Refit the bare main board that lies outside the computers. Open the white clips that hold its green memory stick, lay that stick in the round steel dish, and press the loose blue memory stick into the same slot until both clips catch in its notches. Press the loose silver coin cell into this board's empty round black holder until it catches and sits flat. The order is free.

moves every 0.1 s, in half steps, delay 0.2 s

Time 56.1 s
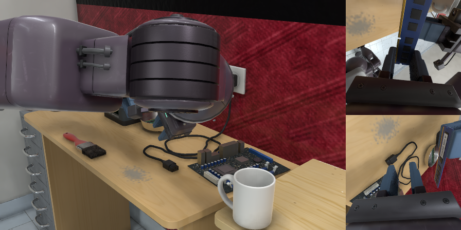C520 R492584463465571561464429561025e500522355 L476578474536571439536430439029e402586550

R492452542
R484468538
R481486537
R483506531
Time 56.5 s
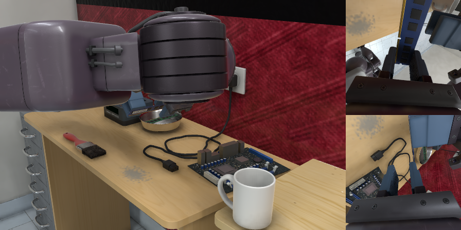C520 R492572473465571561465430562025e503521360 L476577474536571439536430439029e402587550

R487518525
R489520519
R491518515
hold
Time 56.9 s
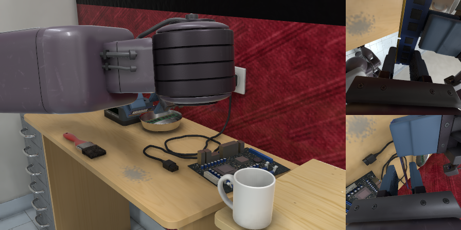C520 R489574479465571561466429562025e506523366 L476578474536571439536430439029e402587550

R500504503
hold
R500500500500500500475
hold
hold
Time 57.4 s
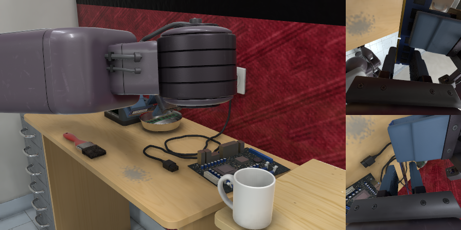C520 R488575481465571561466429562025e507525368 L476577474536571439536430439029e402587550

hold
hold
hold
hold
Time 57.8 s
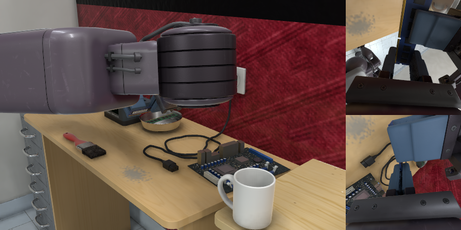C520 R488575481465571561465429562002e507525368 L476578474536571439536429439029e402587550

hold
L500500500502500499517
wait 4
L500500500500500500500
L496492508
